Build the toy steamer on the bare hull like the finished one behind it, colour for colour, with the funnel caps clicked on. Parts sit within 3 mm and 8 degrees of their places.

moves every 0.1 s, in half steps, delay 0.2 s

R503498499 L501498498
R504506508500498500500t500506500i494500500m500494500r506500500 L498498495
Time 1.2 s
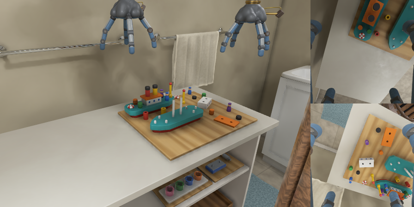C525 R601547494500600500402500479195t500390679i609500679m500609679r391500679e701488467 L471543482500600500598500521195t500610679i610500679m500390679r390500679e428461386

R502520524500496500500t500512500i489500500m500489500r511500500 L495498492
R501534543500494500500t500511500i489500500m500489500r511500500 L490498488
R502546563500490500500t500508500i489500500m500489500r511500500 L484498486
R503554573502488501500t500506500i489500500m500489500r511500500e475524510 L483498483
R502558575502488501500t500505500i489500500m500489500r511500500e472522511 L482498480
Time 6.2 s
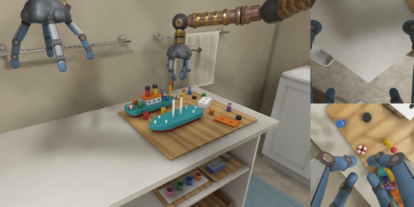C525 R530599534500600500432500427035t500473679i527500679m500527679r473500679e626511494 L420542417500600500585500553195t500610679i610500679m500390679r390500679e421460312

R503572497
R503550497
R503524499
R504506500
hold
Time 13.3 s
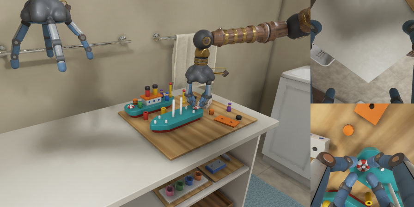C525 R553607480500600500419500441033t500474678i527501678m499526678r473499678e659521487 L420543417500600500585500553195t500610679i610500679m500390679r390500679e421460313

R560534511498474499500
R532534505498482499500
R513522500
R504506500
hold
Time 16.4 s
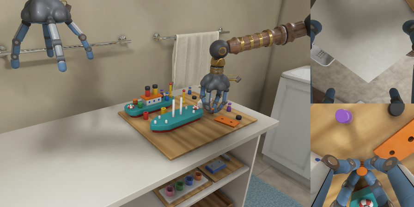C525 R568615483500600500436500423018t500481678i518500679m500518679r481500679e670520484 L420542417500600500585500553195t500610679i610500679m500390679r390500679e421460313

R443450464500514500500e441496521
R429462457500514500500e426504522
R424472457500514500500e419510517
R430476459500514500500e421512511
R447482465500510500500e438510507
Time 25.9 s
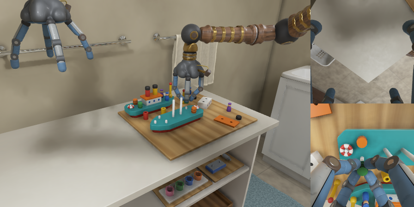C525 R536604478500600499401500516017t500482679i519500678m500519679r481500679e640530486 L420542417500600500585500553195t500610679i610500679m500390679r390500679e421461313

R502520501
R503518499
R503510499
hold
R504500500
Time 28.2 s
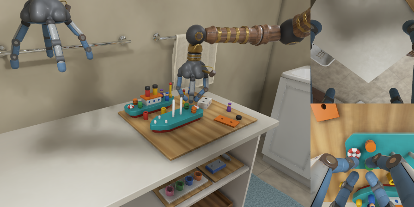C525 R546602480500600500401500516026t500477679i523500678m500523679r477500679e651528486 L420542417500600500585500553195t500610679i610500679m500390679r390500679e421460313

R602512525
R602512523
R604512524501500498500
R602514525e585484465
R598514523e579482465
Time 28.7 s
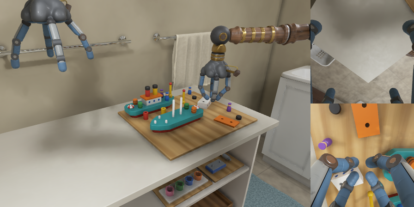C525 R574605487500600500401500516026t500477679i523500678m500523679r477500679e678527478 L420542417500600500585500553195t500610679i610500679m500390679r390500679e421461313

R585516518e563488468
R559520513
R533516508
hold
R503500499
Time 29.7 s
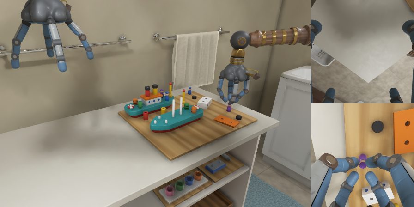C525 R593611492500600500401500516026t500477679i523500678m500523679r477500679e694525470 L420542417500600500585500553195t500610679i610500679m500390679r390500679e421461313

R501526498
R501512498
R501502498
hold
hold
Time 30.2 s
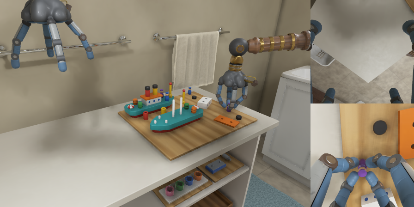C525 R592617492500600500401500516026t500477679i523500678m500523679r477500679e692528469 L420542417500600500585500553195t500610679i610500679m500390679r390500679e421461313

Rt500503500i498500500m500498500r503500500
Rt500505500i496500500m500495500r505500500
Rt500505500r505500500
Rt500506500i495500500m500495500r506500500
Rt500506500i495500500m500495500r506500500
Rt500506500i495500500m500495500r506500500
Rt500501499i498500500m500500499r504500499
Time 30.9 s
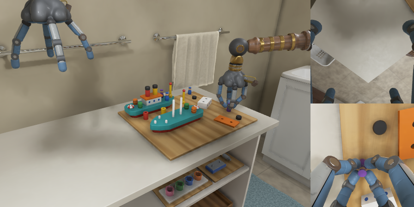C525 R592617492500600500401500516015t500484679i518500679m500518679r483500679e692528469 L420542417500600500585500553195t500610679i610500679m500390679r390500679e421461313

Rt500504497i495500497m500495496r506500496
Rt500507495i491500494m500490494r510500494
Rt500509495i488500493m500487493r512500492
R501496498r512500493
R501478498m500488494
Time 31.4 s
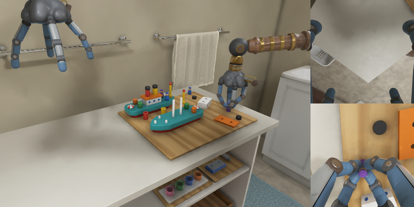C525 R592617492500600500401500516011t500486679i516500678m500517678r485500679e692528469 L420542417500600500585500553195t500610679i610500679m500390679r390500679e421461313

R495460496
R469450480500498500500
R441450463e453494534
R421456454500498500500e434498542
R414464449e423506542
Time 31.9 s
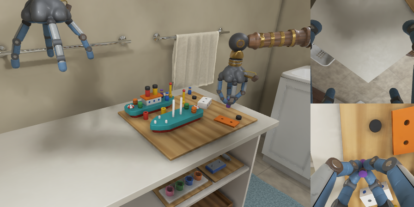C525 R588609489500600500401500515010t500486679i516500678m500516678r486500679e688526473 L420542417500600500585500553195t500610679i610500679m500390679r390500679e421461313

R411468446500498500500e415510539
R411470446e410510535
R413470447499498502500e407508532
R415470447499498502500
R414468449500498500500
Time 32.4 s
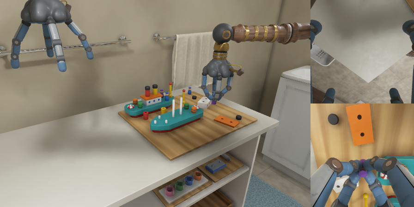C525 R564599476500600500401500514010t500486679i516500678m500516678r486500679e666527483 L420542417500600500585500553195t500610679i610500679m500390679r390500679e421460313

R412468449500496500500
R413470447e396498517
R413470447499498502500e395494513
R414468449e395492508
R414470449499498502500e395492502
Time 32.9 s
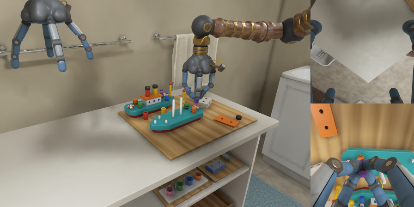C525 R540591461501600500401501511010t500486679i516500678m500516678r486500679e637527488 L420542417500600500585500553195t500610679i610500679m500390679r390500679e421460313

R414476449e396496494
R416488450499498502500e400496489
R432524458
R452558469501498503500
R476566483
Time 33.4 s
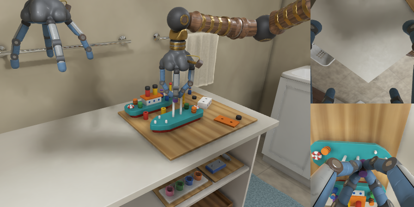C525 R516586448501600500400501510010t500486679i516500678m500516678r486500679e610526486 L420542417500600500585500553195t500610679i610500679m500390679r390500679e421460313

R496550494
R504528500
hold
R504500501
hold
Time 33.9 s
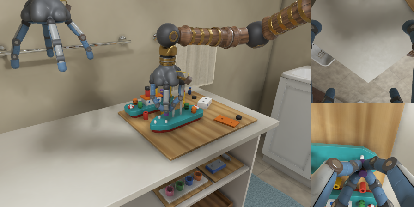C525 R511599444500600500400500509010t500486679i516500678m500516678r486500679e608532483 L420542417500600500585500553195t500610679i610500679m500390679r390500679e421460313

hold
hold
R504514500i488499493m501489494r511501494
R506530500
R504530500e500506496
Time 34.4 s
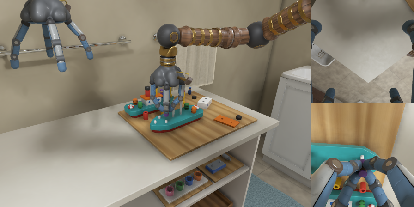C525 R511599445500600500400500509010t500486679i516500678m500516678r486500679e608533482 L420542417500600500585500553195t500610679i610500679m500390679r390500679e421460313

R502520501
R502516501
R503518499
R503510499
hold
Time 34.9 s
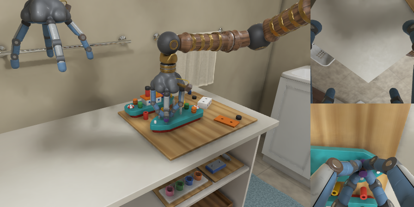C525 R511606445500600500400500509010t500486679i516500678m500516678r486500679e609535481 L420542417500600500585500553195t500610679i610500679m500390679r390500679e421460313

hold
Rt500506497i491500495m500492496r508500496
Rt500502499i497500499m500497499r503500499
Rt500499500i501500500m500501500r499500500
Rt500499500i501500500m500501500r499500500
Rt500498499i502500499m500502499r498500499
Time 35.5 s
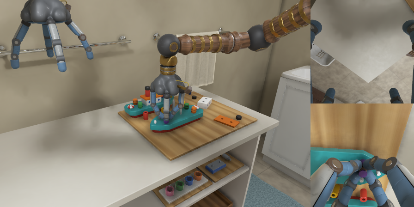C525 R511607445500600500400500509012t500486679i516500679m500517679r485500679e609535481 L420542417500600500585500553195t500610679i610500679m500390679r390500679e421460313

Rt500498500i502500500m500502500r498500500
Rt500493500i506500500m500506500r493500500
hold
Ri503500500m500503500
hold
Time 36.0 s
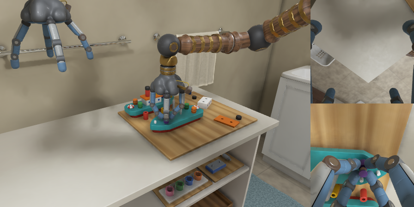C525 R511607445500600500400500509024t500479679i522500678m500522678r479500679e609535481 L420542417500600500585500553195t500610679i610500679m500390679r390500679e421460313

R503496499
R503480499
R504458501
R504432506
R510416514e497460520
R519426541e516458525
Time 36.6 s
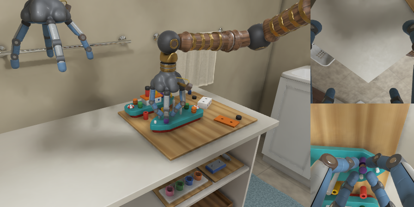C525 R511601445500600500400500509026t500478679i523500678m500523678r477500679e609532483 L420542417500600500585500553195t500610679i610500679m500390679r390500679e421460313

R529450571e539468523
R539480591e551478519
R541500596
R541510596
R539512596
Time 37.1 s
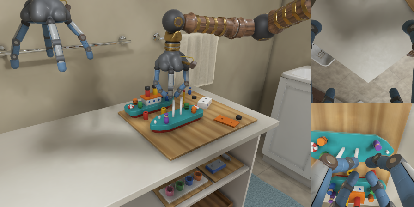C525 R518588462500600500400500509026t500478679i523500678m500523678r477500679e620524489 L420542417500600500585500553195t500610679i610500679m500390679r390500679e421460313

R539512596e544486508
R539510596
R539510596
R541512596
R541512596
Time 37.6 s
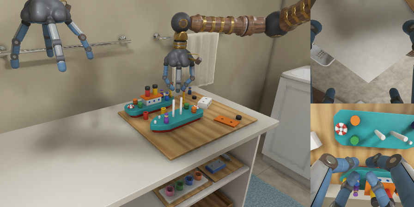C525 R527591488500600499400500509026t500478679i523500678m500523678r477500679e633522490 L420542417500600500585500553195t500610679i610500679m500390679r390500679e421460312

R539512596e522486504
R539512596
R541510596
R540510594
R540512594e498486506
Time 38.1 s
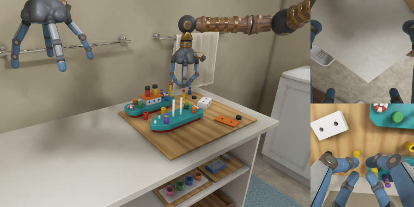C525 R538595515500600499400500509026t500478679i523500678m500523678r477500679e640520491 L420542417500600500585500553195t500610679i610500679m500390679r390500679e421460312

R540514594
R540516594
R535530585
R529544572
R518548543
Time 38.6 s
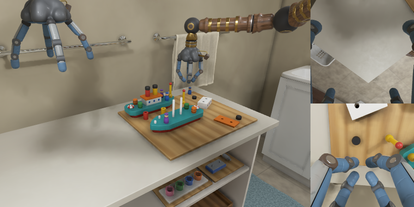C525 R548600541500600499400500509026t500478679i523500678m500523678r477500679e639518492 L420542417500600500585500553195t500610679i610500679m500390679r390500679e421460312

R509542516
R502526501
hold
hold
hold
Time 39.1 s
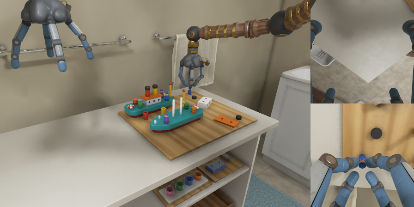C525 R551610550500600500400500509026t500478679i523500678m500523678r477500679e636521490 L420542417500600500585500553195t500610679i610500679m500390679r390500679e421460312

R501518498e483502500
R500536500
R500536500
R503526499
R503512497
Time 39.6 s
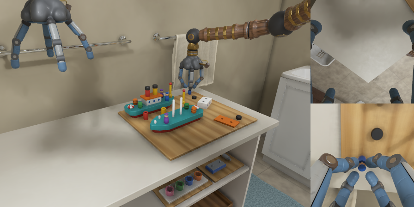C525 R551615550500600500400500509026t500478679i523500678m500523678r477500679e634523490 L420542417500600500585500553195t500610679i610500679m500390679r390500679e421460312

hold
hold
hold
Rt500503500i498500500m500498500r503500500
Rt500505500i496500500m500496500r505500500
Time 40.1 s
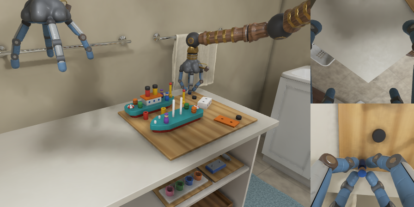C525 R551617550500600500400500509026t500478679i523500678m500523678r477500679e634524489 L420542417500600500585500553195t500610679i610500679m500390679r390500679e421460312

Rt500505500m500496500r505500500
Rt500505500i496500500m500495500r505500500
Rt500505500i496500500m500495500r506500500
Rt500505500i496500500m500495500r506500500
Rt500501500i495500500m499500500r503500500
Rt500502499i498500499m499497499r503500498
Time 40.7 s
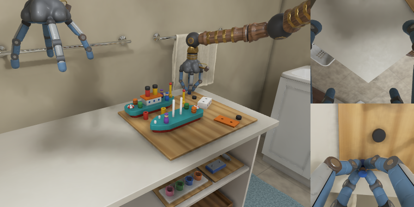C525 R551617550500600500400500509013t500485679i517500679m500518679r484500680e634524489 L420542417500600500585500553195t500610679i610500679m500390679r390500679e421460312

Rt500505497i494500496m499493496r508500495
Rt500508496i491500494m500488494r512500493
R503496499t500509495i488500494m500487493r514500493
R503480499i489500494r513500493
R503458499t500506497i493500496m500491495r509500495
